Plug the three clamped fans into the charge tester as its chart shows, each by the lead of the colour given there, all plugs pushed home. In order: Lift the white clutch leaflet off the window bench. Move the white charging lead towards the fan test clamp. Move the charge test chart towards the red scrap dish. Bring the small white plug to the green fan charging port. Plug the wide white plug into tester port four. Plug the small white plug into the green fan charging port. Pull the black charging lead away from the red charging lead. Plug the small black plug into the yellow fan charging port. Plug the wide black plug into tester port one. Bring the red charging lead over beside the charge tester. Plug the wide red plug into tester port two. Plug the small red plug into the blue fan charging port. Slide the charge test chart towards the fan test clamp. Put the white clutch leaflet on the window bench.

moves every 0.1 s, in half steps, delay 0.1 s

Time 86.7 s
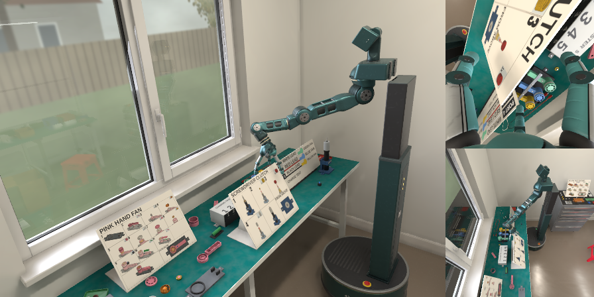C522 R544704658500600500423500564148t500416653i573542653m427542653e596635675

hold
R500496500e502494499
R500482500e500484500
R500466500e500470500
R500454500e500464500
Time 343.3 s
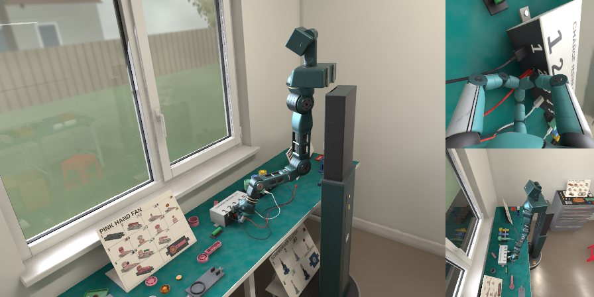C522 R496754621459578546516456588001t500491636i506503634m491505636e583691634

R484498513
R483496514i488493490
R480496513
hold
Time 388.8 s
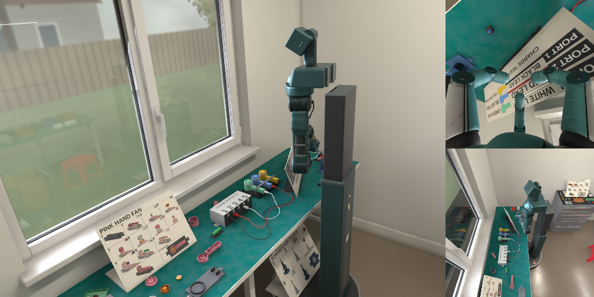C522 R608716702483595526402480510041t500472636i525514636m475515636e584691634

R524506453509542511500
R517502468504530507500
R509500484501516502500
R503500494500506500500
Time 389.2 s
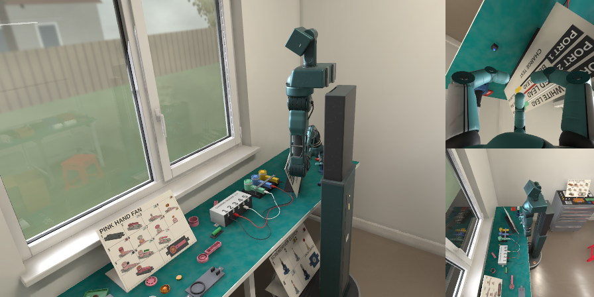C522 R614718691486591539413470539041t500472636i525514636m475515636e579691625

hold
hold
B498500500
B491500500
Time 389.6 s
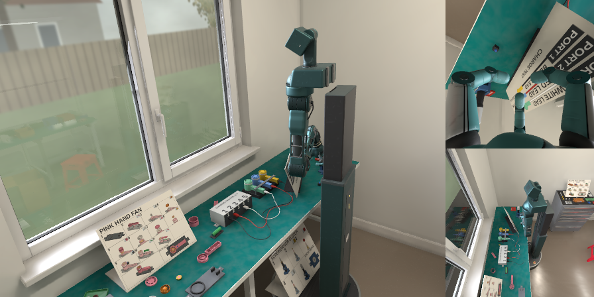C522 R614718691486591539413470540041t500472636i525514636m475515636e578690624

B481500500
B470500500
B461500500
B453500500
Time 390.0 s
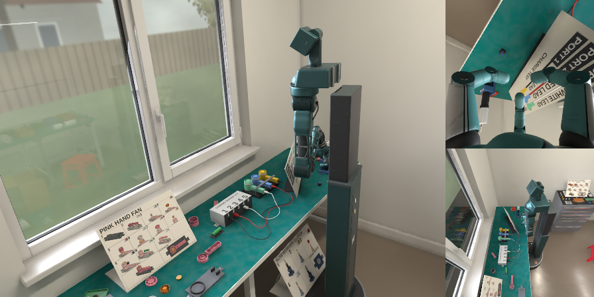C522 R621718686487591539413470540041t500472636i525514636m475515636e584690620

B445500499
B439500499
B436500499
B433500500
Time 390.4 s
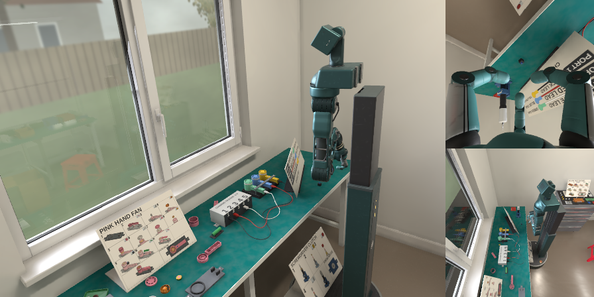C522 R642718672486591539413470540041t500472636i525514636m475515636e604690607

B432500500
B434500499
B436500499
B441500499
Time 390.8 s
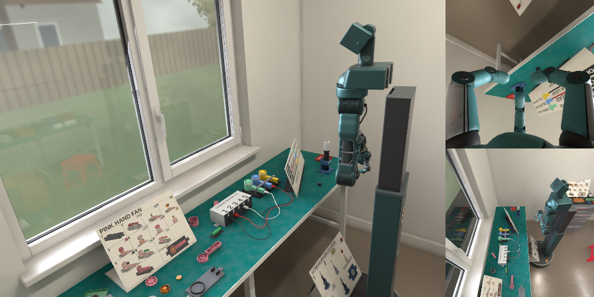C522 R667718655486591539413470540041t500472636i525514636m475515636e628690591

B447500500
B455500500
R497500502 B463500500
B473500500
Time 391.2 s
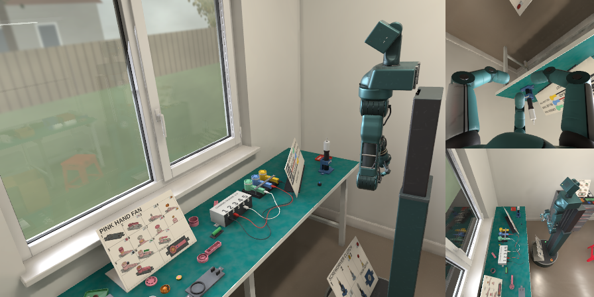C522 R684718644486591539414470540041t500472636i525514636m475515636e647690577

B483500500
B493500500
hold
hold
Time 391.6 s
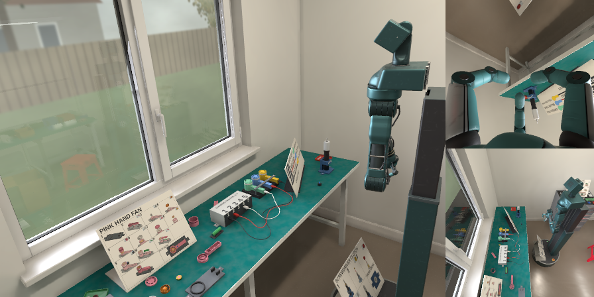C522 R691718639486591539414470540041t500472636i525514636m475515636e654690573

hold
hold
hold
R502504499
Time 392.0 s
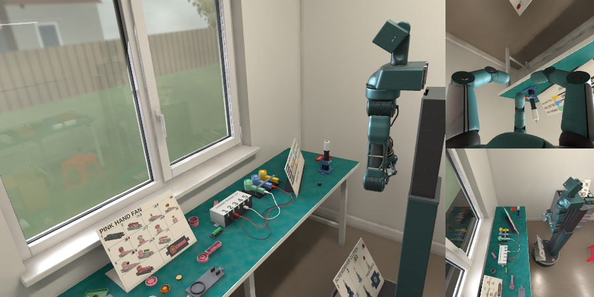C522 R690718639486591539413470540041t500472636i525514636m475515636e654690573

R498514501e500514500
R498528501e501530502
R500540500e500540500
R500550500e498540497
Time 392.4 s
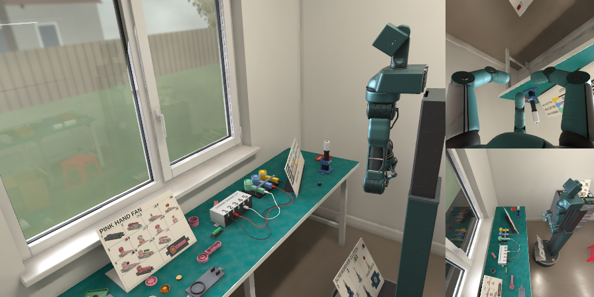C522 R690721639486591539413470540041t500472636i525514636m475515636e654693573

R500550500e497540495
R500542500e499540498
R500538500e500540500
R500538500e500540500
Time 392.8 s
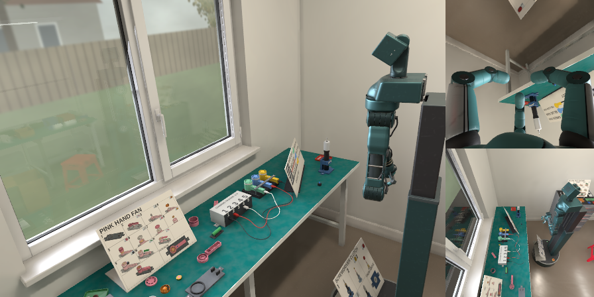C522 R690732639486591539413470540041t500472636i525514636m475515636e654702572

R500538500e500540500
R500538500e500540500
R500540500e500540500
R500540500e500540500
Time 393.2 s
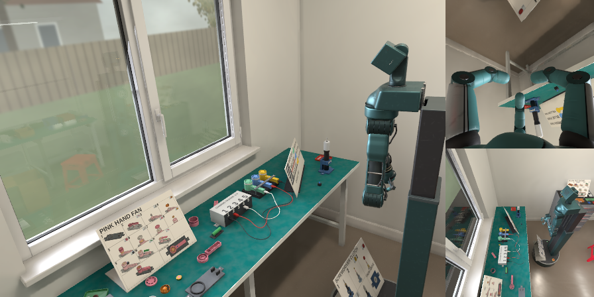C522 R690740639486591539413470540041t500472636i525514636m475515636e654711572

R500536500e501540502
R500524500e504540507
R500510500e503524505
hold
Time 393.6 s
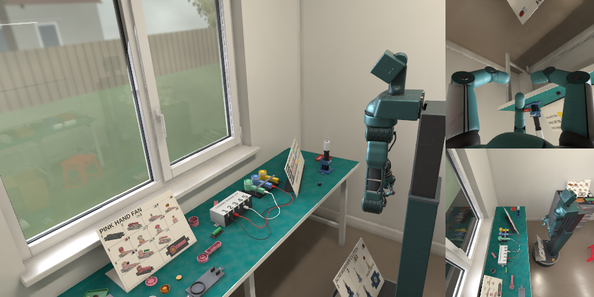C522 R690748639486591539413470540041t500472636i525514636m475515636e654720573

hold
hold
hold
R499514498499506503500
R497530495498514505500
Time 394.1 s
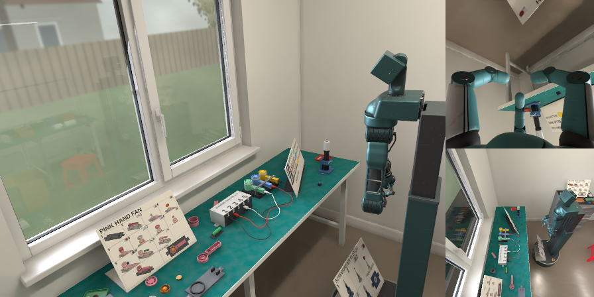C522 R690748639486591539413470540041t500472636i525514636m475515636e654720573

R492552490499526507500
R490572485499536510500
R483590477496546514500
R479598470496552514500
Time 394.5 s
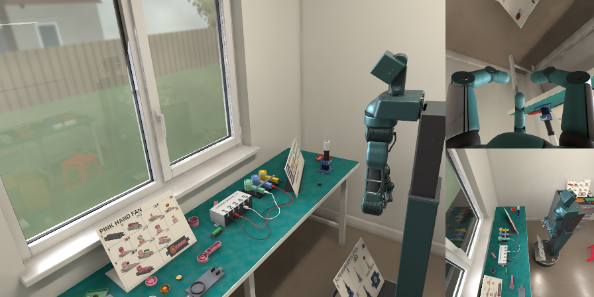C522 R689756638488591540422467552041t500472636i525514636m475515636e652720569

R474596466495554512500
R471590464492554511500
R466582464490558508500
R462574464490560506500
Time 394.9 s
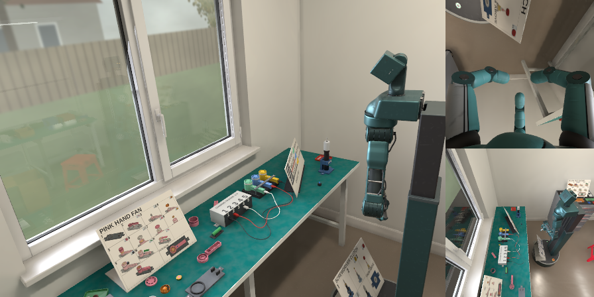C522 R683779630496592540455463581041t500472636i525514636m475515636e650718562

R457566469489560504500
R453558473486562503500
R444550481485564502500
R436544488484564500500
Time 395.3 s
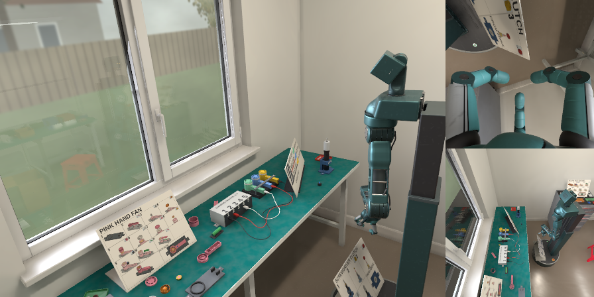C522 R676793624508594532491468595041t500472636i525514636m475515636e655718560

R429542491486562499500
R424544492487562501500
R423548490488562502500
R423552485489564501500
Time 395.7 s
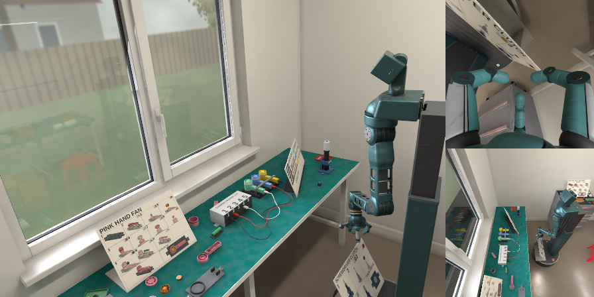C522 R662803620520597515536479591041t500472636i525514636m475515636e661720568

R431552479492566502500
R441552476493566504500
R451546474493560504500
R462538477494552501500
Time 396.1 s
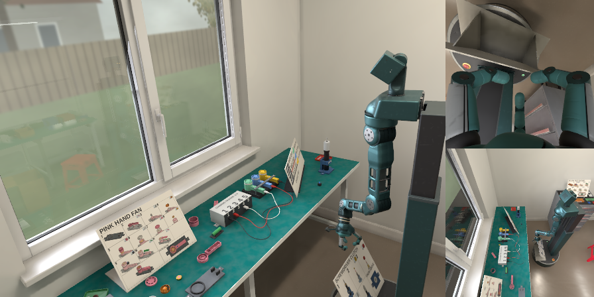C522 R646815615523597496574485565041t500472636i525514636m475514636e662721576

R473528485496538500500
R485518490498524501500
R493508495501512502500
hold
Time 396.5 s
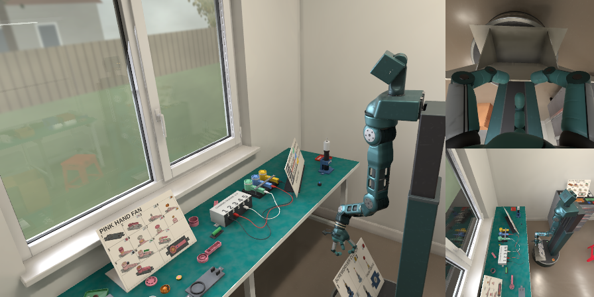C522 R639822610520597484592487536041t500472636i525514636m475514636e661721579

hold
hold
hold
R504510500
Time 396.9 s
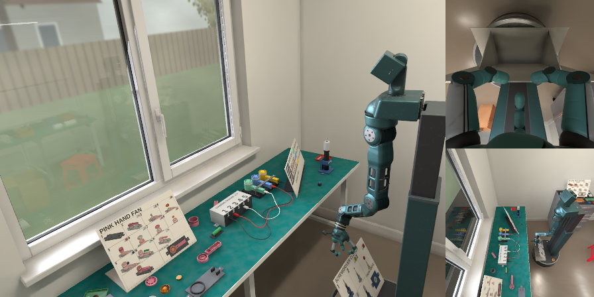C522 R638823610519597484593487534041t500472636i525514636m475514636e661721579

R510520497498500501500
R514532492
R517538490t500502500i498499500m502499500
R519538485t500508500i493496500m507496500
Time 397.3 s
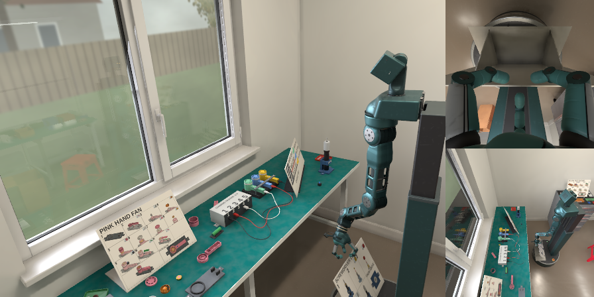C522 R641828608519597483593488534041t500472636i525514636m475514636e660721581

R517532486t500511500i490494500m510494500
R514522488t500510500i490494500m510494500
R508512493i494496500m506496500
R504506495t500500498i496498497m504498497
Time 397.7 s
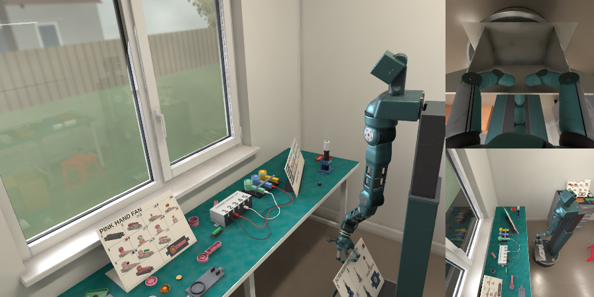C522 R644834606519597483593488534021t500482636i517510637m483510637e659721586

Rt500498500i498499500m502499500
Rt500502500i498499500m502499500
Rt500503501i497498501m503498501
Rt500504501i496498501m499500501
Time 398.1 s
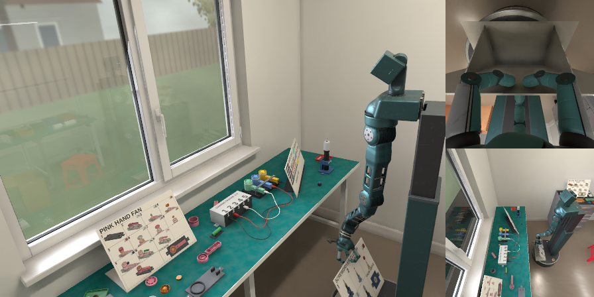C522 R644835605519597483593488534014t500484636i513507636m487508636e659721586

Rt500504500i496498500
Rt500504500i496498500
Rt500505500i495497500
Rt500504500
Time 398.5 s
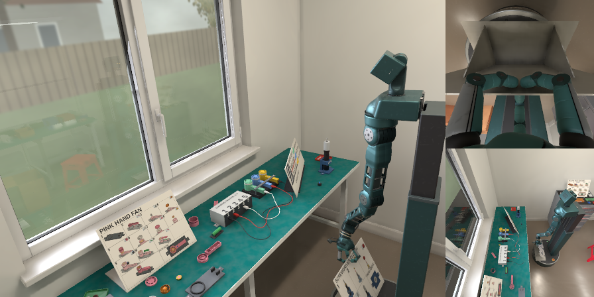C522 R644835605519597483593488535008t500489636i508505636m486508637e659721586

Rt500504500i496498500
Rt500505500
Rt500502498i496498497m504498498
Rt500503498
Rt500503497i495497496m504497498
Rt500505497i493496495m506497497
Rt500508494i489493491m510494493
Rt500510492i486492488m513493491
hold
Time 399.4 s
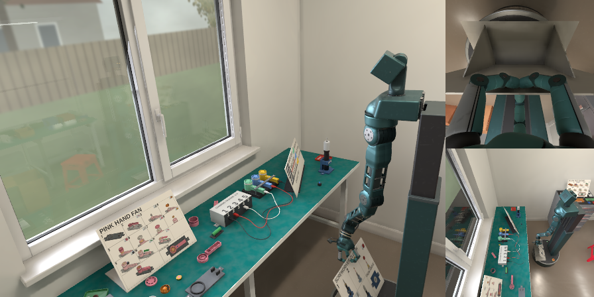C522 R645835605519597483593488535002t500493636i505503637m488507636e659721586

Rt500509493
R503498498
R510494492
R520488482
R528482473502500499500
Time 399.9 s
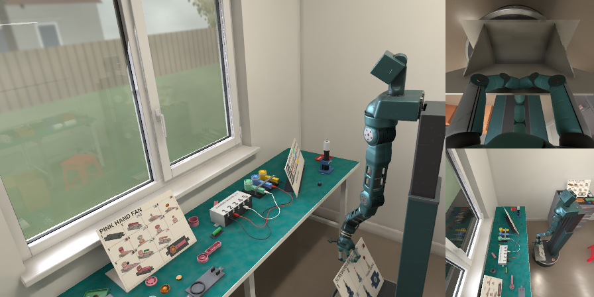C522 R645834605519597483593488535001t500493636i505503637m488507636e659721585

R535480469
R539480467t500510492i486492487m513492489
R539482467t500511491i484491485m515492488
R536482466t500510492i486492487m513492489
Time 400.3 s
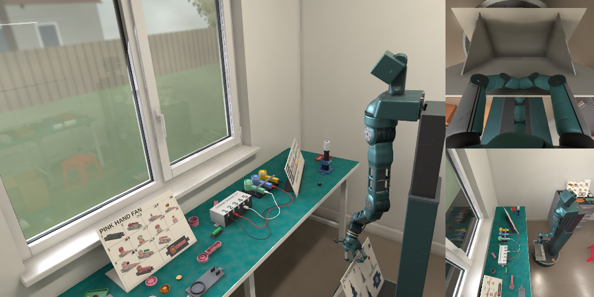C522 R652830599519597484593487534001t500493636i505503637m489506636e660721572

R530478472t500511492i484491486m515492488
R523470480t500512491i483490484m516491486
R513462490
R502460499
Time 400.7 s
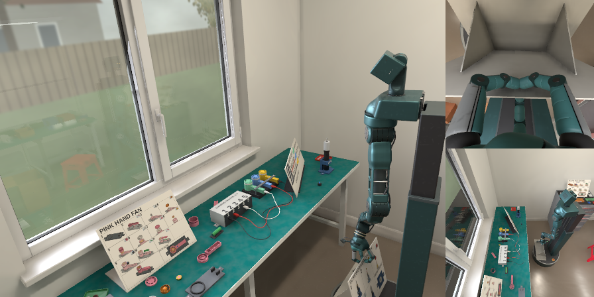C522 R659826593519597484593488534000t500493636i505503637m489506636e656719563

R497468502
R497478504
R498490501
hold
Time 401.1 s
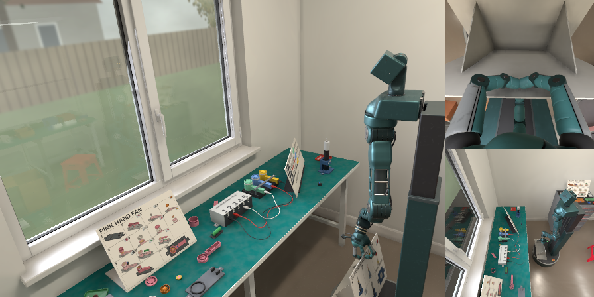C522 R659818593519597484593487535000t500494636i505503637m489506636e655718558

hold
hold
R501498502
R501492502
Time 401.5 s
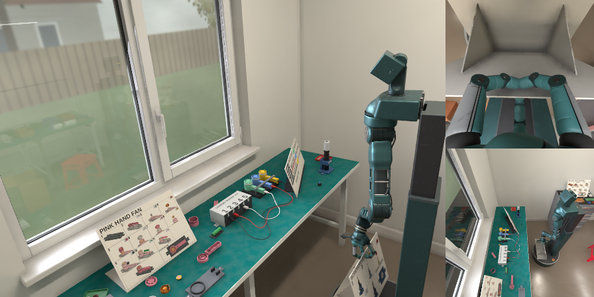C522 R659818593519597484593487535000t500494636i505503637m489506636e655718558

R500482500e499482498
R499470498e500468500
R500460500e500460500
R501450502e497458495
